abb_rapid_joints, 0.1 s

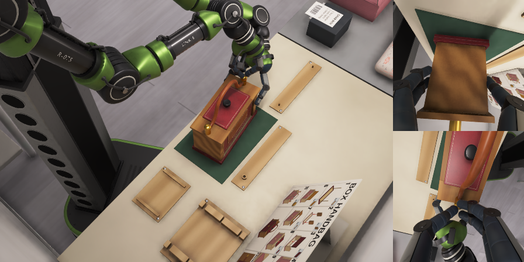R joints -53 20 72 -33 -70 -121, 456 180 985, -2 -1 -100, -100 2 2, 0, tips 0 -9 145, 12 6 145, -12 6 145. L joints 23 15 40 69 -72 125, 455 182 871, -27 -76 -59, 94 -33 0, 94, tips 0 56 146, 12 -55 147, -12 -55 147. Torso joints 836. Base. Camera 551 -637 2039, -15 48 -86, 97 24 -4
T_ROB_R: MoveAbsJ [-52.5,20.0,71.6,-32.7,-69.9,-121.1], vmax, fine, tool0;
T_ROB_R: g_MoveTo 0.0;
T_ROB_R: Set_thumb [0.0,-9.3,145.4];
T_ROB_R: Set_index [11.5,5.8,145.1];
T_ROB_R: Set_middle [-11.5,6.3,145.5];
T_ROB_L: MoveAbsJ [22.7,15.4,40.5,69.1,-72.5,125.1], vmax, fine, tool0;
T_ROB_L: g_MoveTo 94.0;
T_ROB_L: Set_thumb [0.0,55.8,145.7];
T_ROB_L: Set_index [11.5,-55.4,146.8];
T_ROB_L: Set_middle [-11.5,-55.2,147.2];
Set_torso [835.5];
Set_base [0.0,0.0,0.0];

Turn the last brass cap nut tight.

T_ROB_R: MoveAbsJ [-48.8,15.7,77.6,-11.9,-55.0,-161.2], vmax, fine, tool0;
T_ROB_R: g_MoveTo 0.3;
T_ROB_R: Set_thumb [0.0,-9.0,145.3];
T_ROB_R: Set_index [11.5,5.3,144.7];
T_ROB_R: Set_middle [-11.5,6.1,145.2];
T_ROB_L: MoveAbsJ [22.8,15.5,40.4,69.1,-72.5,125.1], vmax, fine, tool0;
T_ROB_L: g_MoveTo 78.9;
T_ROB_L: Set_thumb [0.0,42.8,145.7];
T_ROB_L: Set_index [11.5,-44.7,146.8];
T_ROB_L: Set_middle [-11.5,-44.5,147.2];
Set_base [0.0,-0.2,0.0];
